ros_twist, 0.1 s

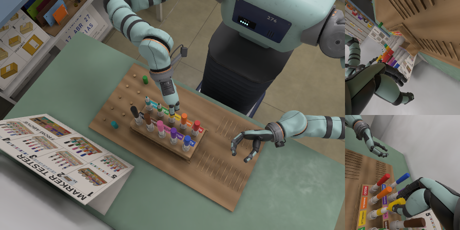R 512 -91 211, 0 0 -100, 66 75 0, 13, tips 14 26 105, 18 51 106, 4 52 106. L 519 169 148, 100 0 1, 0 100 7, 26, tips 13 -20 105, 18 -59 105, 4 -59 106. Base. Camera 747 77 922, -28 -20 -94, -54 84 -2

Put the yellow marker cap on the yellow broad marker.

right_twist: {linear: {x: 0.000, y: 0.000, z: 0.000}, angular: {x: 0.00, y: 0.00, z: 0.00}}
right_gripper: {position: 0.000}
right_thumb: {thumb_x: 0.000, thumb_y: 0.000, thumb_z: 0.000}
right_index: {index_x: 0.000, index_y: 0.000, index_z: 0.000}
right_middle: {middle_x: 0.000, middle_y: 0.000, middle_z: 0.000}
left_twist: {linear: {x: 0.000, y: 0.000, z: 0.000}, angular: {x: 0.00, y: 0.00, z: 0.00}}
left_gripper: {position: 0.027}
left_thumb: {thumb_x: 0.000, thumb_y: 0.000, thumb_z: 0.000}
left_index: {index_x: 0.000, index_y: 0.000, index_z: 0.000}
left_middle: {middle_x: 0.000, middle_y: 0.000, middle_z: 0.000}
cmd_vel: {linear: {x: 0.000, y: 0.000}, angular: {z: 0.00}}
